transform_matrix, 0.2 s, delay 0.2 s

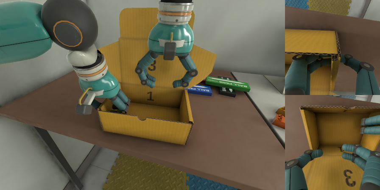R 480 29 889, 10 3 -99, -9 100 3, 44, tips 0 -31 130, 12 30 131, -12 30 131. L 437 169 808, 27 0 -96, -1 100 0, 4, tips 0 14 130, 12 -8 127, -12 -7 130. Base. Head 13 34. Camera 194 20 1048, 81 19 -56, 23 -97 0
right matrix: -0.991 -0.086 0.099 0.480 -0.083 0.996 0.034 0.029 -0.102 0.026 -0.994 0.889; gripper: 0.044; thumb: 0.000 -0.031 0.130; index: 0.012 0.030 0.131; middle: -0.012 0.030 0.131
left matrix: -0.963 -0.011 0.271 0.437 -0.011 1.000 0.003 0.169 -0.271 0.000 -0.963 0.808; gripper: 0.004; thumb: 0.000 0.014 0.130; index: 0.012 -0.008 0.127; middle: -0.012 -0.007 0.130
base: 0.000 0.000 0.000
head: 0.228 0.592

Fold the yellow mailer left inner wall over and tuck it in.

right matrix: -0.983 -0.173 0.060 0.494 -0.168 0.982 0.089 0.115 -0.075 0.077 -0.994 0.880; middle: -0.012 0.030 0.130
left matrix: -0.963 -0.011 0.270 0.437 -0.010 1.000 0.003 0.169 -0.271 0.000 -0.963 0.808; gripper: 0.000; thumb: 0.000 0.001 0.121; index: 0.012 0.002 0.120; middle: -0.012 0.004 0.123
